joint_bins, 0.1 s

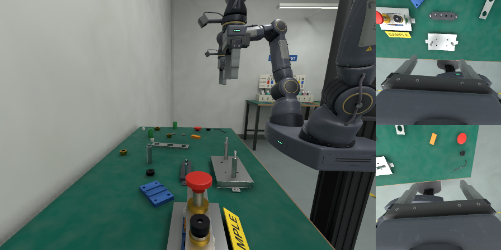R joints -2 7 12 100 -21 80 19, 391 -213 314, 0 0 -100, 0 -100 0, 110. L joints -11 12 -1 88 -20 84 11, 434 229 336, 0 0 -100, -4 -100 0, 108. Torso joints 507. Base. Camera 540 787 314, 3 -97 -23, -100 -4 1

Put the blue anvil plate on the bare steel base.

128 128 128 128 128 128 128 255 134 137 127 125 128 120 113 181 128 128 128 128
